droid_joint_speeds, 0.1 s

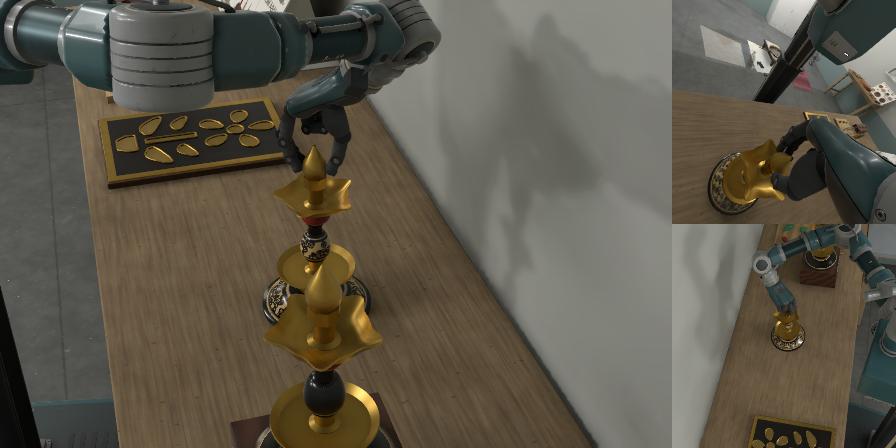R joints 103 46 -112 87 133 -95 -116, 465 -187 236, 0 -2 -100, -89 45 0, 28, tips 14 26 124, 24 68 125, 7 69 125, -10 40 62, -21 39 56. Torso joints 724. Base. Camera 402 -1246 888, 7 81 -58, 100 -8 0

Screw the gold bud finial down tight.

[0.13, 0.63, -0.05, 0.51, 0.02, 1.13, 1.67, 0.87, -0.001, 0.020, 0.002, 0.000, 0.000, 0.000, 0.000, 0.000, 0.000, 0.001, -0.001, -0.015, 0.000, 0.000, 0.000, 0.001, 0.000, 0.000, 0.00]
